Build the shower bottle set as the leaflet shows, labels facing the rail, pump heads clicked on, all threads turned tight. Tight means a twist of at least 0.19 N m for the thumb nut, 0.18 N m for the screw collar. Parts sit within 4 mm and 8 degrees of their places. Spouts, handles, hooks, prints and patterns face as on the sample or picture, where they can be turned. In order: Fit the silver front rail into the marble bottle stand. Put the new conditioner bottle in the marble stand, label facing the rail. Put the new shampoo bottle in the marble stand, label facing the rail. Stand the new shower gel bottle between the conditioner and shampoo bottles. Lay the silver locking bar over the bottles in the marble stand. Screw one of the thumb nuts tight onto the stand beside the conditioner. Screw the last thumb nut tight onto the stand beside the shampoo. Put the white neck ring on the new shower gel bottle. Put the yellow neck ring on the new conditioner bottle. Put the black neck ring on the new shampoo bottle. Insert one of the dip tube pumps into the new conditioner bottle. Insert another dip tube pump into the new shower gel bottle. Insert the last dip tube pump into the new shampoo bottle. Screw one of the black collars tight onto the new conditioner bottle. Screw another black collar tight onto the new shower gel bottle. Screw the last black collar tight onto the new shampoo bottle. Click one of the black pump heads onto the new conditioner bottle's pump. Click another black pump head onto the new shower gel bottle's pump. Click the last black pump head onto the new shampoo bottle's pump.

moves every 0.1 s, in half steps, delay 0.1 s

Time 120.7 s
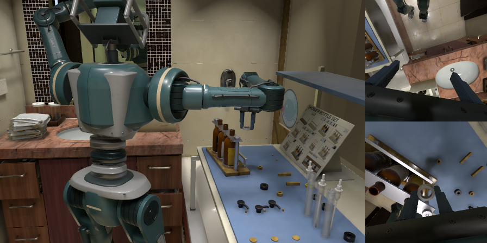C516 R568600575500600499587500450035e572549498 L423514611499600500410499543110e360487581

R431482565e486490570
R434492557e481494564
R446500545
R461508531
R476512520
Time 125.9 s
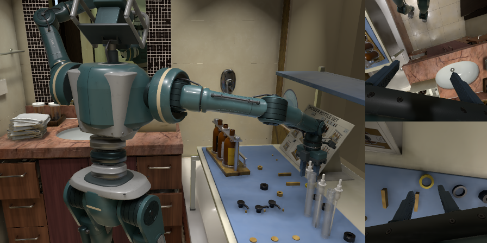C516 R626641530500600500543500410050e571557485 L423514611499600500410499543110e360487581

R506508504500500500500
R501502502
hold
hold
R500508500
R502518499
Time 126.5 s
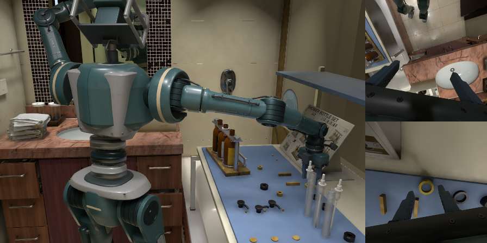C516 R628643530500600500543500410050e571560489 L423514611499600500410499543110e360487581

R502522499
R500522500
R498518501
R500512500
hold
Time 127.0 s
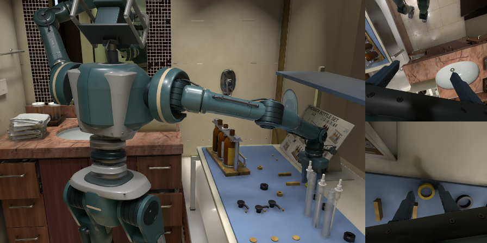C516 R628649530500600500543500410050e570563492 L423514611499600500410499543110e360487581

hold
hold
R500500500500500500482
hold
hold
hold
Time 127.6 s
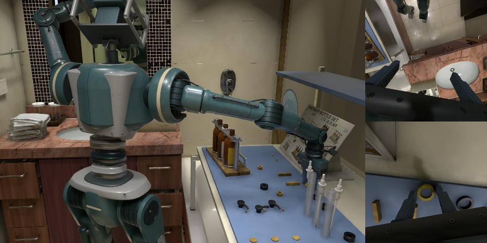C516 R628649530500600500543500410039e570563492 L423514611499600500410499543110e360487581

hold
hold
R498494501500500500496
R496482502500498500500
R488472508500496500500
R470466516500494500500
